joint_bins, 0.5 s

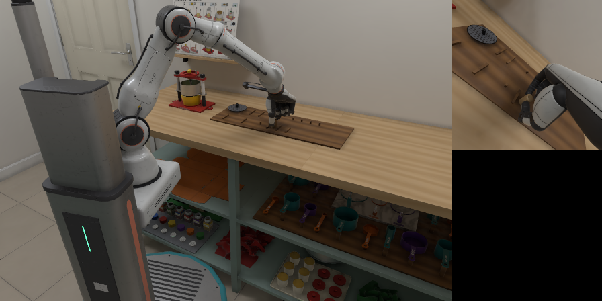R joints 48 26 100 36 36 -82, 562 -406 886, 0 0 -100, 99 -17 0, 5, tips 24 46 154, 25 84 156, 9 62 98, -14 57 88, -30 57 79. Torso joints 467. Base. Camera -795 -582 1495, 84 25 -48, 27 -96 -3

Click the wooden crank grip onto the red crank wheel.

127 123 128 121 131 135 0 128 128 128 128 128 128 128 128 123 128 129 123 127 129 125 128 128 128 128
